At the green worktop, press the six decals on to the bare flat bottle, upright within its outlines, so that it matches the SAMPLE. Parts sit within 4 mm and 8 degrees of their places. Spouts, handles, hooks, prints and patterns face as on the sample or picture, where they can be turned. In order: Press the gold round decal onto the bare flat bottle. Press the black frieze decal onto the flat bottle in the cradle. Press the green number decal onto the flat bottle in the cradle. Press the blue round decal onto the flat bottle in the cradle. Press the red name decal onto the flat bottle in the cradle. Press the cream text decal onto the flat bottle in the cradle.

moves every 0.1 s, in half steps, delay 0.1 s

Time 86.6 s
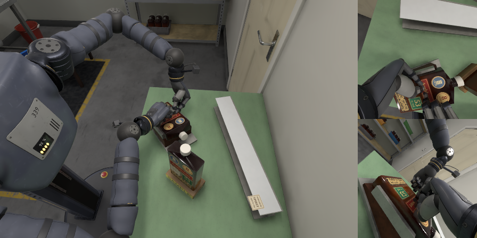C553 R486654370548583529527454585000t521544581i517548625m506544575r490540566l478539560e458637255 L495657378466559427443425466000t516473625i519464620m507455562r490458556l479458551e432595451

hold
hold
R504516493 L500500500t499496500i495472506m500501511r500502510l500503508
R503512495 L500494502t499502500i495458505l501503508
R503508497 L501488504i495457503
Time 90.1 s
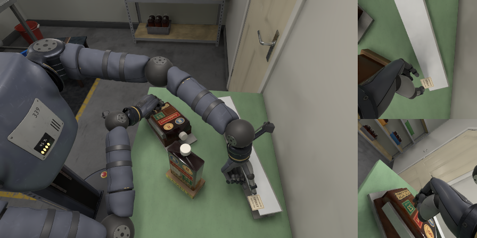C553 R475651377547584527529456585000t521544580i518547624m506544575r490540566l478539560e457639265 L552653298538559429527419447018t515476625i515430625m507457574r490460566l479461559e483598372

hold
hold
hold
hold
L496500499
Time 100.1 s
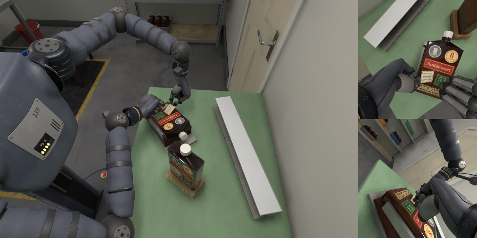C553 R475652377547584527529456585000t521544581i518548625m506544575r490540566l478539560e457639265 L489654389437577491423441527000t512455623i517446626m507455566r490458558l479459553e437593449

L500498498501516496500
L500500498501512496500
L500500498500508498500
hold
L500500500500502500500
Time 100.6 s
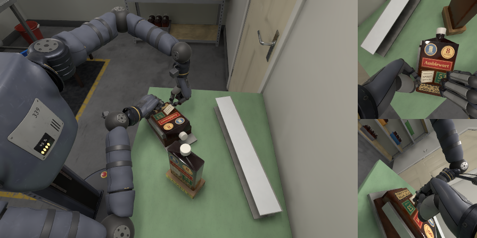C553 R475651377547584527529456585000t521544581i518548625m506544575r490540566l478539560e457639265 L489654389438579496425443533000t512455623i517446626m507455566r490458558l479459553e438593449

hold
hold
hold
R504500501
R507500504
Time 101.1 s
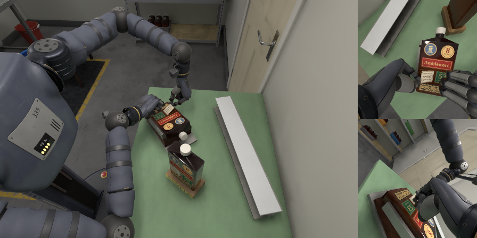C553 R476652377547584527529456585000t521544581i518548625m506544575r490540566l478539560e457639265 L489654389438579497425443533000t512455623i517446626m507455566r490458558l479459553e438593449

R511502507 L500502500
R514502508 L502504500
R520502511e514480508 L502504499
R524504512500502500500e523468508 L502504499
R520508509e515478506 L502504500
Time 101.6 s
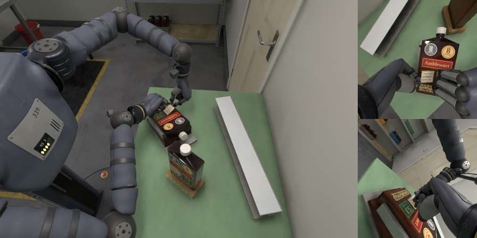C553 R481653380547584527529456585000t521544581i518548625m506544575r490540566l478539560e460635266 L490655389438579497425443533000t512455623i517446626m507455566r490458558l479459553e439594448

R514510508 L500504500
R507510504
R504510501
R502510499
R503512497
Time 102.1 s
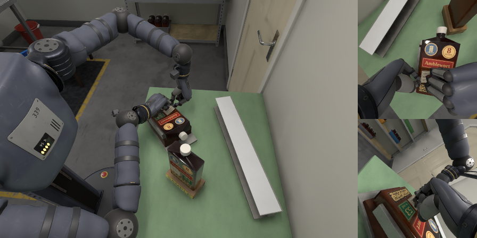C553 R483655381547584527529456585000t521544581i518548625m506544575r490540566l478539560e460635267 L489655388438579497425443533000t512455623i517446626m507455566r490458558l479459553e439594448

R501514494
R500514494
R500516494
R501520494i500498499e487518495
R501520494i500497499
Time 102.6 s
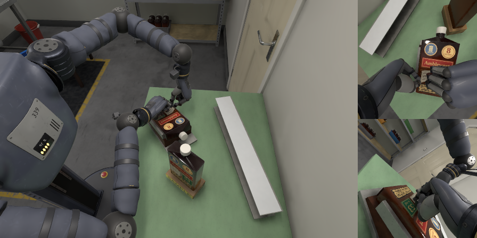C553 R482657380548583528529455585000t521544581i517551626m506544575r490540566l478539560e458637265 L489655388438579497425443533000t512455623i517446626m507455566r490458558l479459553e439594448

hold
R505518497i501495498
Lt503496499i501508497
Ri501494498 Lt503494499i501509497m500500499r500500499l500500499
Ri501493498 Lt504493498i502510496m500500498r500500498
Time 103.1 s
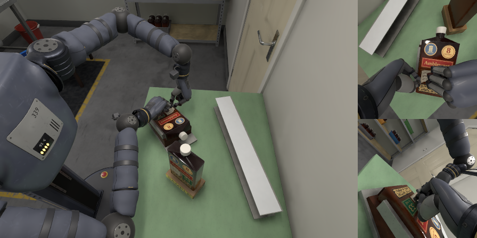C553 R482657380548583528529455585000t521544581i517551625m506544575r490540566l478539560e458638265 L489655388438579497425443533000t512455623i516446626m507455565r490458558l479459553e439594448

L504500501t504492497i502512495r500499498
Ri501493498 Lt504491497i502513495m500500498l500499499
Ri501492497 L504500501t504494498i501510496m500499498r499499498l500499498
Ri501491497 Lt503501500i500503499m500500499r499500499l500499499
Li501503499m500501502r500501501l501501501
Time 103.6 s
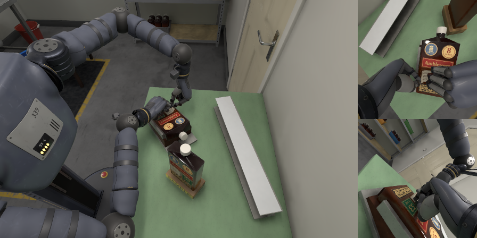C553 R482657380548583528528455585000t521544581i517551626m506544575r490540566l478539560e458638265 L489655389438579497425443533000t512455623i516446625m507455562r490457556l478458550e439594448

Li501503499m500501504r500501503l501501503
Ri502489496 Lt503507500
hold
Ri502489496 Lt502507501
Ri502488495 Lt500508501
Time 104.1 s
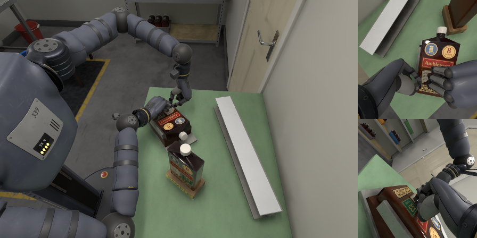C553 R482657380548583528528455585000t521544581i517551625m506544575r490540566l478539560e458638265 L489655389438579497425443533000t515463623i517448625m507456566r490458559l478459553e439594448

Ri502487495 Li500502499
hold
Ri502488495
Ri502487495
Ri502486495
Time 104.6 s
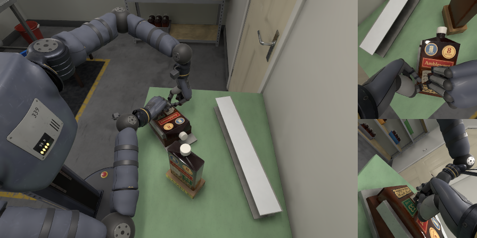C553 R482657380548583528528455584000t521544581i517551625m506544575r490540566l478539560e458638265 L489655389438579497425443533001t514468624i517450624m507456566r490458559l478459553e439594448

Ri502487495
Ri503485494
hold
L502500499
hold
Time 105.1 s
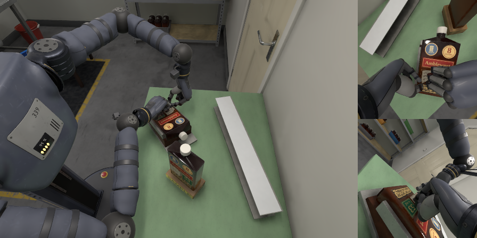C553 R483657380548583528528455585000t521544580i517548624m506544575r490540566l478539560e458638265 L490655389438579497425443533001t514468624i517450624m507456566r490458559l478459553e439594448

hold
L500500498
Ri502488495
hold
L502500499
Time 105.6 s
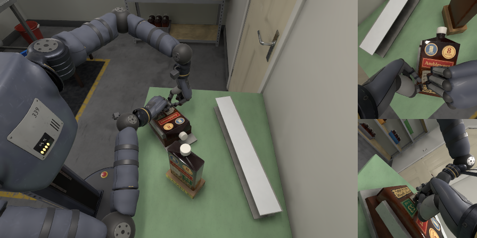C553 R483656380548583528529454584000t521544580i523547625m506544575r490540566l478539560e458637265 L490655388438579497425443533001t514468624i517450624m507456566r490458559l478459553e439594448

Ri497490495
hold
Ri496490495 L502500500
hold
Ri499489495 L506502501
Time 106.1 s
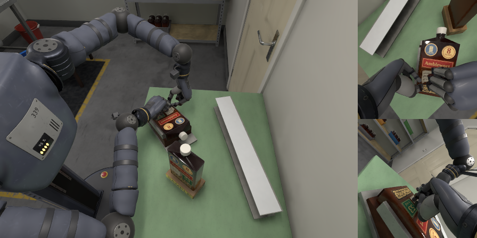C553 R482657380547583529528454584000t521544581i519548625m506544575r490540566l478539560e458638265 L490655388438579497425443533001t514468624i517450624m507456566r490458559l478459553e439594448

Ri501488494 L507502504
Ri501490495 L507502504
Ri501490496 L507502504
Ri502489496 L509502504
Ri501491497 L511500505
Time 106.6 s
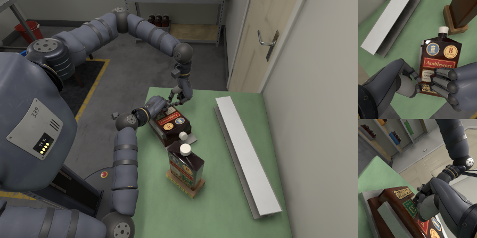C553 R481657380547583529528455585000t521544580i517547624m506544575r490540566l478539560e458638265 L491655390438579497425443533001t514468624i517450624m507456566r490458559l478459553e440594448

Ri502489495 L508496502
Ri502490496 L503492497
L491492487
R508522492496502501500 L480496480
R508522492i500491496 L486510482
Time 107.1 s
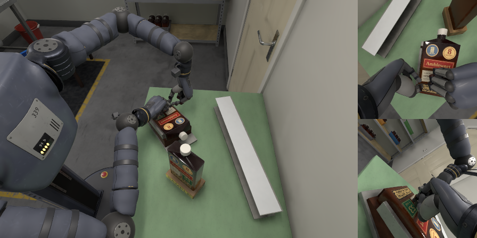C553 R482657380548583529528455585000t521544580i519546624m506544575r490540566l478539560e458638266 L489653388438579497425443533001t514468624i517450624m507456566r490458559l478459553e439593448

Ri500491496 L497524487
L504528491
Ri502490496 L505522495
L505514497
L500510498502500500500i499497502
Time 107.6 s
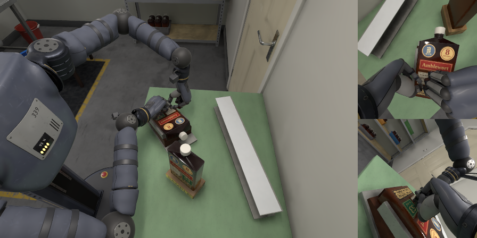C553 R482657380548583528528455585000t521544580i519546624m506544575r490540566l478539560e458638266 L489658386439579496425443533000t514469624i518456621m507456566r490458559l478459553e440595448

Ri499492496 L500506498
hold
Ri500493496 Lt501500500i497480504m499501508r500502507l501502506
R512516493i500492496 L500500500t501508500i496468503
R514512495i500493497 L500496502t501516500i496453501m499500506
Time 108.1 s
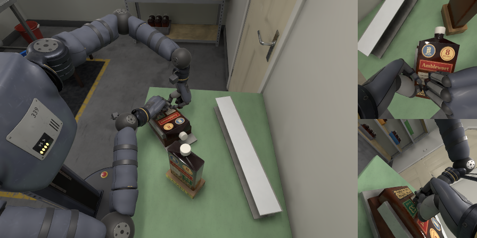C553 R482657380548583528528455585000t521544581i517548624m506544575r490540566l478539560e458638266 L488657386439579497425443533004t515473624i517450621m506457573r490460565l479461559e440595448

R513506497i499495498 L503490503t500519500i497447499m500500502l500500502
R513502499i499495498 L509490506t500514500i498452499r500500501
R510498501i500494498 L516488510i499458500
R508494500i500494498 L524482519i499463500
R504488501i500494498 L529468532i499472498
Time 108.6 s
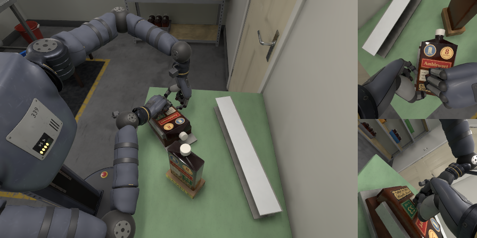C553 R483656380547584527529456585000t521544580i518543623m506544575r490540566l478539560e459637267 L491652389439579497425443533046t515489624i516401622m506457574r490460566l479461560e439593448

R501488502 L534444546i499509503
R511498507i499499499 L534434554i499520504
R523510508i499503501 L532438554i499521504
R520516503i499505502 L526452542i500511502
R507516498i499506502 L520468528
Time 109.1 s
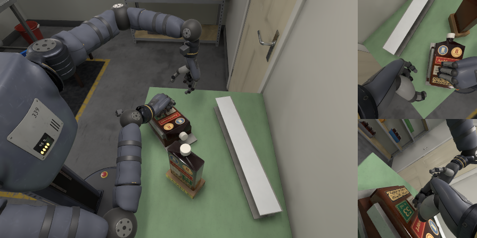C553 R486656382548584527529456585000t521544581i518544623m506544575r490540566l478539560e459636268 L499637402439579497425443533038t515490624i515416625m506457574r490460566l479461560e440590448

R501510494i499505502 L510484511
R502504499 L503496503
R503496503i499503501
R499490504
R485484496i500501500
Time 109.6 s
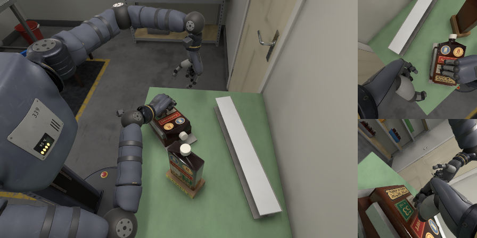C553 R487655382547584526529457585000t521544581i517548624m506544575r490540566l478539560e460635268 L501635404438579497425442533038t515490624i515417626m506457574r490460566l479461560e441589448

R467482485i500501500 L499498498
R450476477e500502485
R435468473i500502501e499502487
R426460473i500502501e498502493
R424458474e498504501
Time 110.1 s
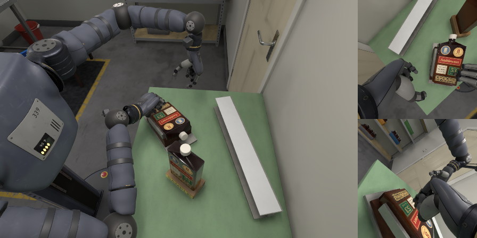C553 R472647376548584527529456585000t521544580i518547624m506544575r490540566l478539560e459636265 L501635403438579497425442533038t515490624i515417626m506457574r490460566l479461560e441589448

R424456474e498504508 Le500494500
R426458473e499502512
R441466479
R462478486
R481490493
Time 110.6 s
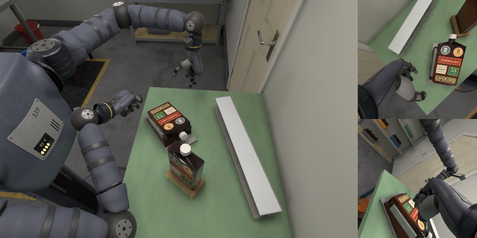C553 R456638370548584527529456585000t521544581i518548625m506544575r490540566l478539560e459637268 L500635403438579497425442533038t515490624i515417626m506457574r490460566l479461560e441589448

hold
hold
hold
hold
hold
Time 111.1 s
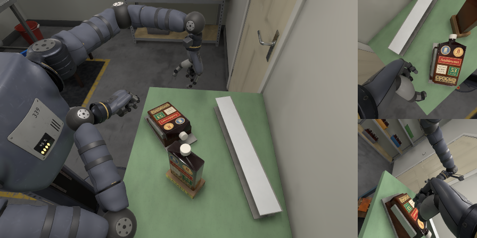C553 R455637369548584527529456585000t521544581i518548625m506544575r490540566l478539560e459637268 L500635403438579497425443533038t515490624i515417626m506457574r490460566l479461560e441589448

L498500501
hold
hold
hold
hold
